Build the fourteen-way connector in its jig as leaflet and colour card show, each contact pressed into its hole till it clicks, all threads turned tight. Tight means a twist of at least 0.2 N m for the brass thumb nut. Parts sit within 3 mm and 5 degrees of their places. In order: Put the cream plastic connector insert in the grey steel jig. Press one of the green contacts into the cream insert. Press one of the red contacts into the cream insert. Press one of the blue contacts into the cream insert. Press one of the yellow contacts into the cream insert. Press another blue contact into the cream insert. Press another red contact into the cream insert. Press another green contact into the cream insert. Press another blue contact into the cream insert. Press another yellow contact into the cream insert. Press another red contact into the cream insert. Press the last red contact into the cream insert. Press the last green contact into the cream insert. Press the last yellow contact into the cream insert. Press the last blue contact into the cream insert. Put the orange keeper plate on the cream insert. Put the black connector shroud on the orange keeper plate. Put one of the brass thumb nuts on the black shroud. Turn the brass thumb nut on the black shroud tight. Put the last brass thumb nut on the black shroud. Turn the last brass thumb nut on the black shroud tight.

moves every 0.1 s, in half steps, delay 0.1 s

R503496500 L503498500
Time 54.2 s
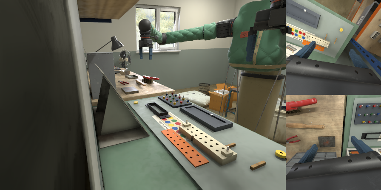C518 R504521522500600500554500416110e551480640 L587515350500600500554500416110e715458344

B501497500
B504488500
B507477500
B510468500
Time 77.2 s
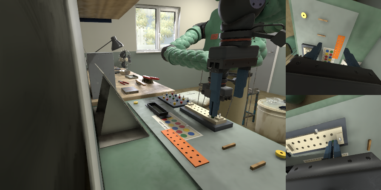C518 R572573392500600500535500407005e547510517 L553536340500600500406500465072e675470377

hold
R500502503
R500496503500500500510
R500494503500500500508
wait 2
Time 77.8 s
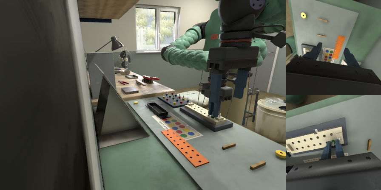C518 R572573392500600501535501407014e547510517 L553537340500600500406500465072e675470377

R502492504
R502476504
R499460509500500500505
R491456533
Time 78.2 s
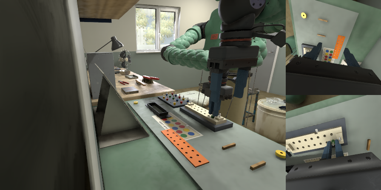C518 R572570392500600500536500407013e545507517 L553536340500600500406500465072e675470377

R482466563
R474480587
R470492599e447522570
R468498603500500500500
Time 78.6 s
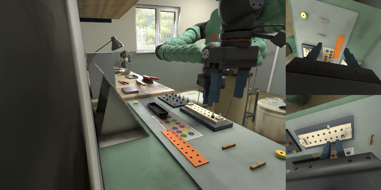C518 R567564406500600500535500407018e532508532 L553536340500600500406500465072e675470377

R469498601
R471498602
R470498604
R468498603e460516582
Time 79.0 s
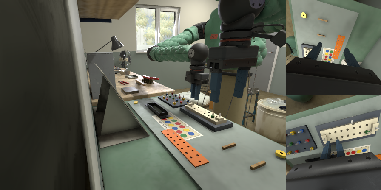C518 R560564428499600499536500407018e519510551 L553536340500600500406500465072e675470377

R470500599e467518580
R475510586
R483520562
R490534537
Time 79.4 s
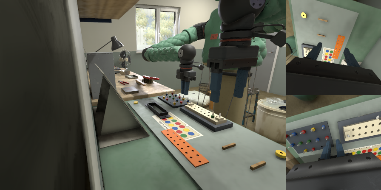C518 R554566447499600499535500407018e512513568 L553536340500600500406500465072e675470377

R496544516
R498542506
R500534503
R500518503
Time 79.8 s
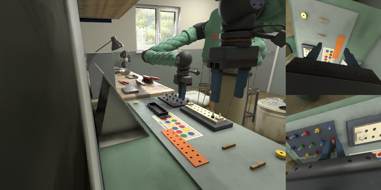C518 R553575450500600500536500407018e513517570 L553537340500600500406500465072e675470377

hold
hold
hold
hold
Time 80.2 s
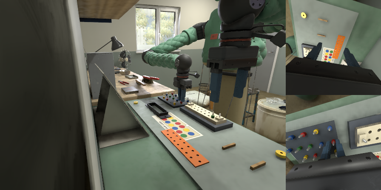C518 R553577450500600500535500406018e513517570 L553536340500600500406500465072e675470377

hold
R502498501
hold
hold
hold
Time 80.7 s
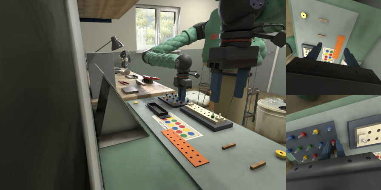C518 R553577450500600500536500407018e513517570 L553537340500600500406500465072e675470377

R500496503500500500482
hold
hold
hold
hold
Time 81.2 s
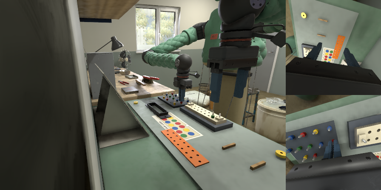C518 R553577450500600500536500407005e513517570 L553536340500600500406500465072e675470377

hold
R502490504
R502476504
R502454501
R503434500
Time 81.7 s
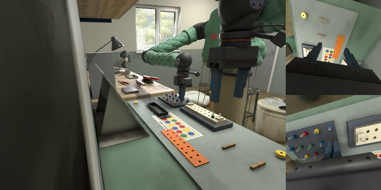C518 R553574450500600500536500407005e513516570 L553537340500600500406500465072e675470377

R507432480
R516446450
R527466426e535492414
R530482413e544500408
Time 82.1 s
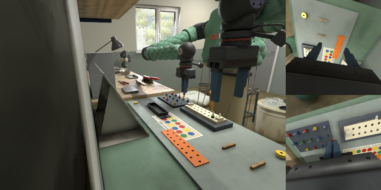C518 R556561440500600501536501407005e515510559 L553536340500600500406500465072e675470377

R531492409
R528492409
R530492411
R532494412
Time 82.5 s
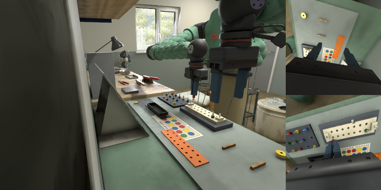C518 R562560421500600501535501406005e522508544 L553537340500600500406500465072e675470377

R530494413
R529496415
R522508432e565502431
R514522456e554518453
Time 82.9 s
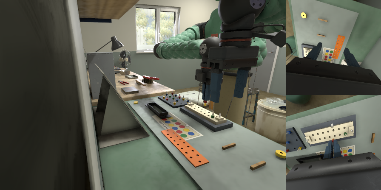C518 R569560400500600501535501407005e537505524 L553537340500600500406500465072e675470377

R507532480e538520471
R502534494
R500524503
R502510504
